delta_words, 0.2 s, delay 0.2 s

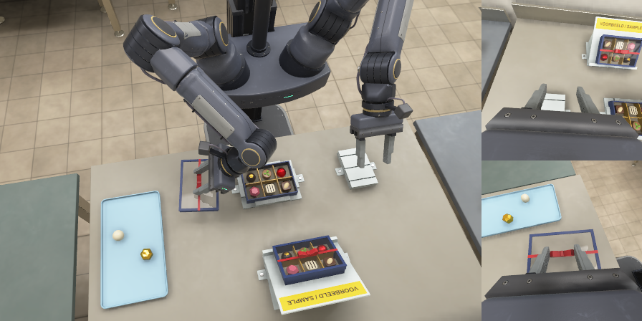R -90 776 325, -64 77 -3, -5 0 100, 48. L 354 704 356, 12 74 -66, -98 0 -18, 60. Camera 851, 2 89 45, 100 -3 0

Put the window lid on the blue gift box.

R right 29 up 23 away 3 ccw 16 close 5 L right 0
